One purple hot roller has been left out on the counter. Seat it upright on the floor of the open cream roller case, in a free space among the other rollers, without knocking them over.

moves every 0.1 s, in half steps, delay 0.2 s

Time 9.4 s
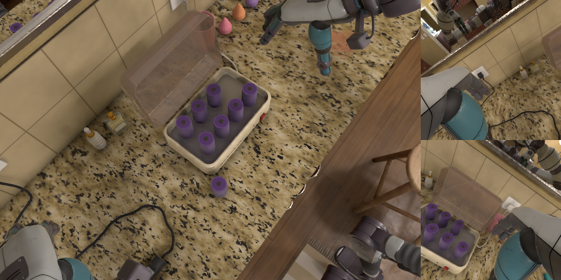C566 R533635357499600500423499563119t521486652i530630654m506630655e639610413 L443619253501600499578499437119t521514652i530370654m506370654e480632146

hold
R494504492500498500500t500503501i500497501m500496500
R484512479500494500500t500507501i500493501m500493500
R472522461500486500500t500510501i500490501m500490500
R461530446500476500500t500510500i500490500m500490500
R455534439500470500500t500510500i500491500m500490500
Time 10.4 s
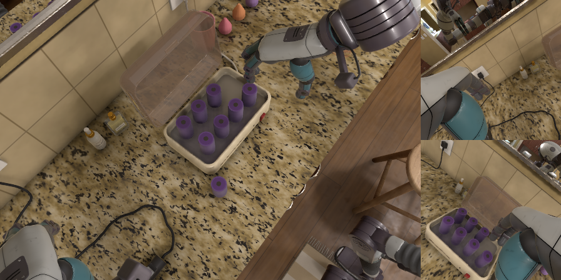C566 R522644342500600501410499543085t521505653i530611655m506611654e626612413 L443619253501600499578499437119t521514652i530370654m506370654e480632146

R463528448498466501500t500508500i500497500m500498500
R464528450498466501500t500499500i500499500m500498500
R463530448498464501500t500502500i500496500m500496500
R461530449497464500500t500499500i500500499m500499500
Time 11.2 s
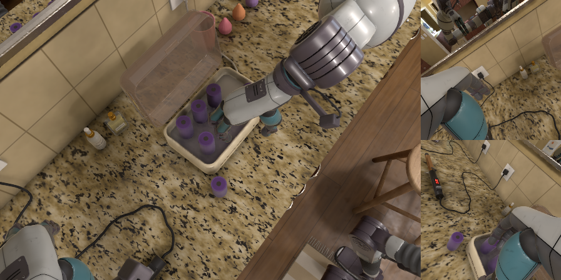C566 R505658319500600501400500491058t522521653i530598654m506600654e604622409 L443619253501600499578499437119t521514652i530370654m506370654e480633146

R454546437498466501500i500501500
R456548440498474501500
R463546448498484501500
R471538462498492501500e460518481
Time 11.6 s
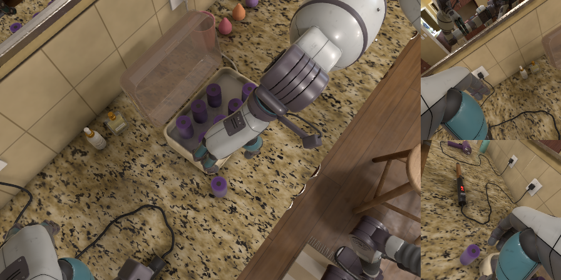C566 R496666306501600500405501468062t521517653i530599654m506599655e590630405 L443619253501600499578499437119t521514652i530370654m506370654e480633146

R482530473
R490516487
R496508495
hold
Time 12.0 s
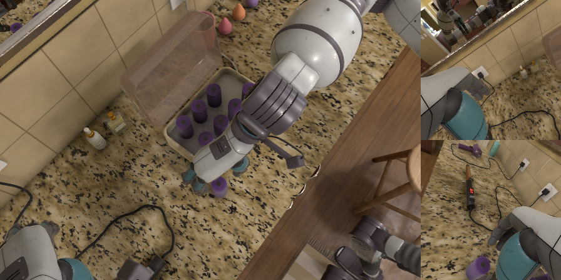C566 R491673300500600500406500465062t521517653i530599654m506600655e584633402 L443619252501600499578499437119t521514652i530370654m506370654e480633146

hold
R500500500t500501500m500499499
R500512500t500504500i500496500m500495499
R502526499t500505500i500495500m500495500
R503540500t500505500i500495500m500495500
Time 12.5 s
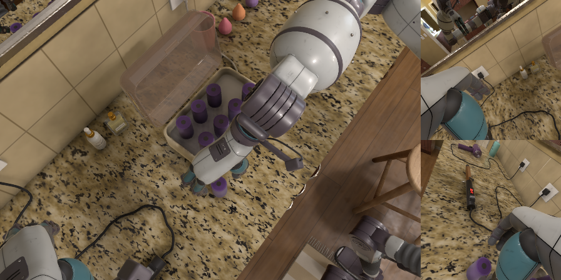C566 R491673300500600500406500465062t521517653i530599654m506599655e584633402 L443619252501600499578499437119t521514652i530370654m506370654e480633146

R501544502t500504500i500495500m500495500
R501540502t500504500i500495500m500495500
R500530500t500503500i500495500m500495500
R500516500t500503500i500496500m500495500
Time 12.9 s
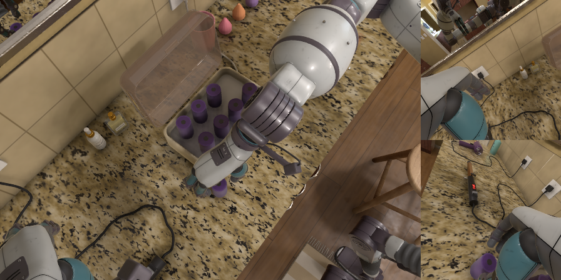C566 R491681300500600500406500465049t521523653i530592654m506592654e584638402 L443619253501600499578499437119t521514652i530370654m506370654e480633146

Rt500504500i500496500m500495500
Rt500504500i500496500m500495500
Rt500504500i500496500m500495500
Rt500504500i500496500m500495500
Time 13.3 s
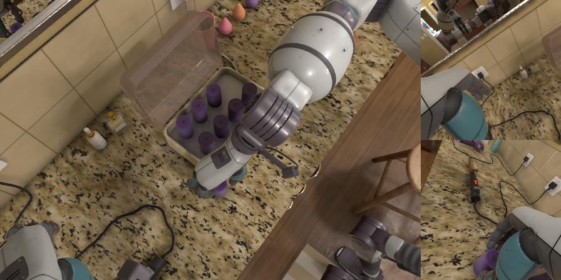C566 R491684300500600500406500465038t522527653i530586654m506585654e584640402 L443619252501600499578499437119t521514652i530370654m506370654e480633146

Rt500504500i500496500m500495500
Rt500499500i500496500m499500500
Ri500495500m500501500
Ri500495500
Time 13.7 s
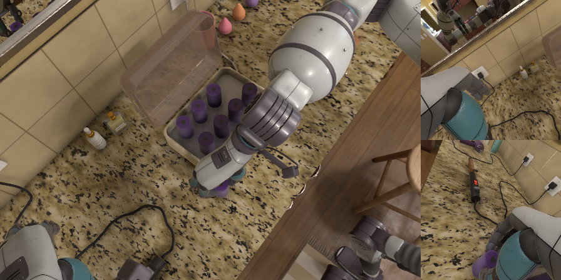C566 R491684300500600500406500465030t522530653i530581654m506581655e584640403 L443619252501600499578499437119t521514652i530370654m506370654e480633146

Rt500505499i500500499m500498499
Rt501511498i500498499m500496499
Rt501515497i500495498m500495498
R500498500t501510498m500496499
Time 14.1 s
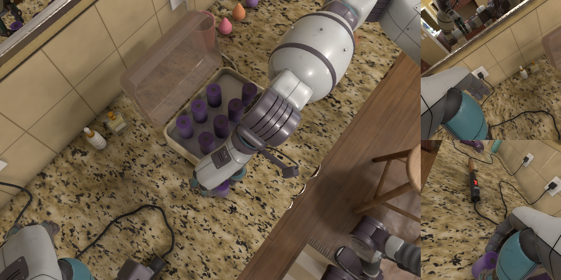C566 R491684300500600500406500465030t521530653i530580654m506580654e584640403 L443619252501600499578499437119t521514652i530370654m506370654e480633146

R500482500t500507499i500495499m500497499
R500460500
R500430500e498454494
R501412502500504500500e501442494
